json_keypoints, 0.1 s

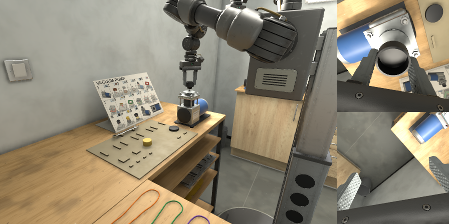R 337 -303 532, 0 0 -100, 53 85 1, 110. L 476 -48 243, 0 0 -100, 61 80 0, 48. Base. Camera -8 886 444, 53 -78 -34, -83 -56 0
{"right": {"points": [336.6, -303.0, 652.1, 302.8, -357.7, 531.7, 371.6, -247.3, 532.5]}, "left": {"points": [475.5, -48.0, 363.0, 496.3, -20.8, 243.0, 454.8, -75.3, 243.0]}, "base": [0.0, 0.0, 0.000]}

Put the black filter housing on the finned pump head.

{"right": {"points": [337.1, -302.9, 651.9, 303.2, -357.6, 531.5, 372.0, -247.2, 532.3]}, "left": {"points": [475.2, -46.7, 360.9, 494.8, -21.2, 241.0, 455.9, -72.1, 240.9]}}
